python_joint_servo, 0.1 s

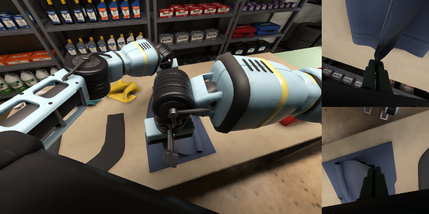R joints 120 5 -91 111 -85 87 -103, 337 54 979, 1 1 -100, -49 87 1, 3. L joints 110 11 -101 40 -103 52 -117, 780 164 916, 54 0 -84, -36 90 -24, 5. Torso joints 432. Base. Head 17 49. Camera 175 23 1339, 63 20 -75, 30 -96 0
right.servo_j([2.086, 0.089, -1.589, 1.935, -1.492, 1.520, -1.805])
right.gripper.move(0.003)
left.servo_j([1.928, 0.192, -1.763, 0.707, -1.794, 0.907, -2.045])
left.gripper.move(0.005)
torso.move(0.432)
base.move(0.000, 0.000, 0.000)
head.move(0.301, 0.850)

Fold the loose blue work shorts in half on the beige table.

right.servo_j([2.085, 0.087, -1.590, 1.933, -1.493, 1.519, -1.804])
right.gripper.move(0.000)
left.servo_j([1.929, 0.196, -1.767, 0.718, -1.804, 0.902, -2.031])
left.gripper.move(0.002)
head.move(0.300, 0.849)
